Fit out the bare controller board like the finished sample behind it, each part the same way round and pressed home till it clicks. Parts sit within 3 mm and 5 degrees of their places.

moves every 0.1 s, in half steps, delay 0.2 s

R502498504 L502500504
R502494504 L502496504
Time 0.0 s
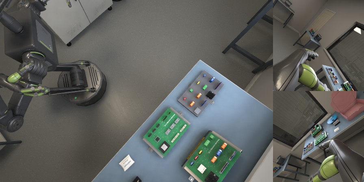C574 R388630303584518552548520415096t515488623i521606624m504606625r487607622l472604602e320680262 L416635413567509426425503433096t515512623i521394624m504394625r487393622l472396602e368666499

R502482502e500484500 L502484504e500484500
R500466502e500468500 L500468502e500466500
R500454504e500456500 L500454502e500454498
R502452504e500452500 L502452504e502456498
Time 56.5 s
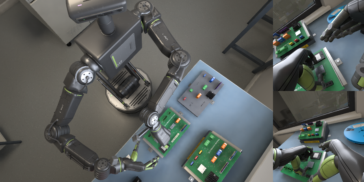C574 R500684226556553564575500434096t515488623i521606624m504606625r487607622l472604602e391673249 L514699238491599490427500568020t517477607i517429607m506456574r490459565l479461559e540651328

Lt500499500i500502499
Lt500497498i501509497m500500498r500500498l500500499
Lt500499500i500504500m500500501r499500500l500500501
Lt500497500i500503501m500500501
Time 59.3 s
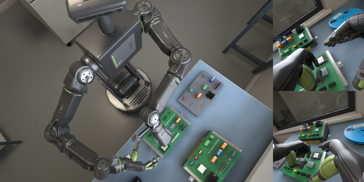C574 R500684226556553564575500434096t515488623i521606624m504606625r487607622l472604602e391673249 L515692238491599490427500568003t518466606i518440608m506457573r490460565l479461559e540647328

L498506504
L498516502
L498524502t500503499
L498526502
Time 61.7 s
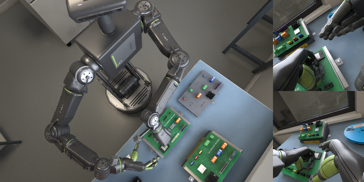C574 R500684226556553564575500434096t515488623i521606624m504606625r487607622l472604602e391674249 L516702237491599489426501567000t518460601i519442605m507457567r490460559l479460554e539651328

L493452509t499504503i500498499m500501508r500501504l500501503
L497440506l501503504
L499454506i500499497m500500507r500502504
Lm500500502r500500502l500501503
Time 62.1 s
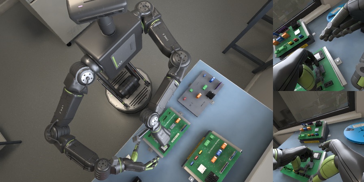C574 R500684226556553564575500434096t515488623i521606624m504606625r487607622l472604602e391673250 L514695238491599490427500568003t518467606i518441608m507457569r490460561l479460554e540647328

Lm500499501r500500502l500500502
hold
Lr500500502l500500501
Lr500499501l500499501
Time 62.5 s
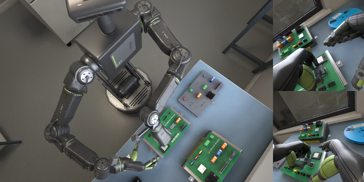C574 R500684226556553564575500434096t515488623i521606624m504606625r487607622l472604602e391673250 L514692238491599490427500568004t517466606i518439607m507457573r490461564l479462558e540646328

hold
Lt500501500i500501500r500499501
L502502502500500502500
L502510502503498506500
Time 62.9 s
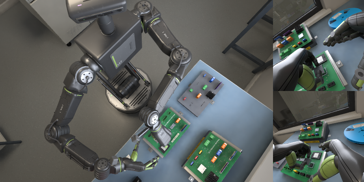C574 R500684226556553564575500434096t515488623i521606624m504606625r487607622l472604602e391673250 L514692238491599490427500568004t517466606i518439607m507457574r490460565l479461559e540646328

L502516502505496510500
L502520500507496513500i500501500
L502520502507496511500
L502516502505496510500
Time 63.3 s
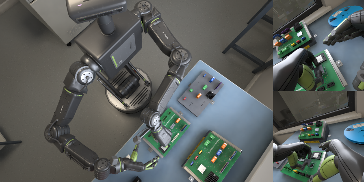C574 R500684226556553564575500434096t515488623i521606624m504606625r487607622l472604602e391673249 L515695238486599492425494566004t517467606i518439607m507457574r490460566l479461559e539649328

L502508502
hold
L500498504500500500500
hold
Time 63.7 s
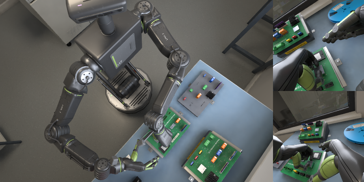C574 R500684226556553564575500434096t515488623i521606624m504606625r487607622l472604602e391673249 L515699238480598495425488565004t517467606i518440608m507457574r490460566l479461559e539650327

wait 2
L502498502502500496500
L502500500501498494500
L500502500502498496500
L498504502
